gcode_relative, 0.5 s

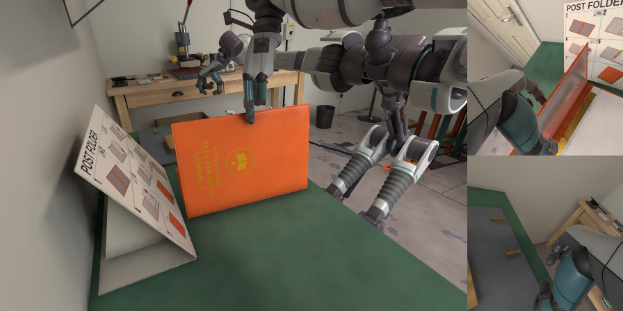R 487 -590 157, 0 0 -100, 49 -87 0, 19, tips 24 31 133, 25 86 135, 9 54 92. L 655 -8 256, -12 -16 -98, -65 -74 20, 43, tips 20 -14 153, 30 -104 155, 7 -49 80. Base. Camera 1020 471 434, -46 -76 -46, -84 54 -5

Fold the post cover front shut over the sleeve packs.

T1 G91 G1 X-3.8 Y-12.6 Z1.6 A-0.1 B-0.1 C1.3 S18.9
T2 G91 G1 X3.4 Y-44.9 Z-34.6 A7.3 B-6.5 C-1.0 S42.0
